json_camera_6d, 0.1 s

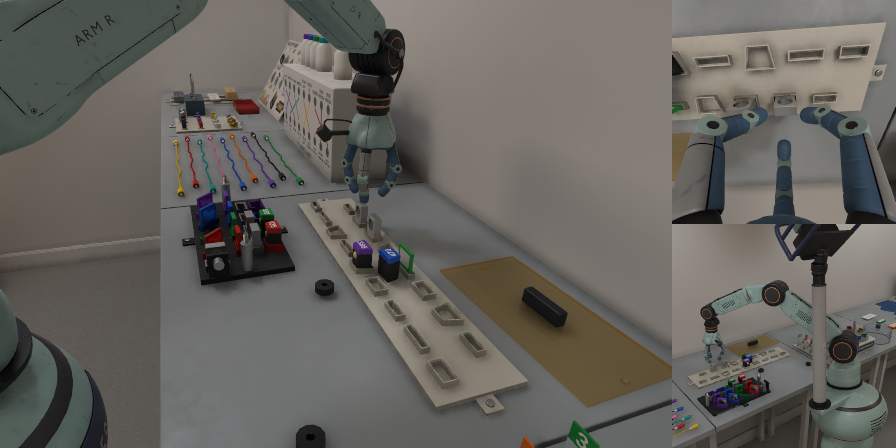R 61 -65 862, -3 90 43, 25 -41 88, 44, tips 0 -30 146, 26 15 146, -26 15 147. Base. Camera 393, 3 -90 -43
{"arm": {"position": [0.061, -0.065, 0.862], "rotation": [-0.969, -0.135, 0.207, 0.245, -0.413, 0.877], "gripper": 0.044, "thumb": [0.000, -0.030, 0.146], "index": [0.026, 0.015, 0.146], "middle": [-0.026, 0.015, 0.147]}, "base": [0.000, 0.000, 0.000]}

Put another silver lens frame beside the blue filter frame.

{"arm": {"position": [0.060, -0.057, 0.866], "rotation": [-0.969, -0.135, 0.208, 0.246, -0.413, 0.877], "gripper": 0.038, "thumb": [0.000, -0.025, 0.146], "index": [0.022, 0.013, 0.146], "middle": [-0.021, 0.012, 0.147]}, "base": [0.000, 0.000, 0.000]}
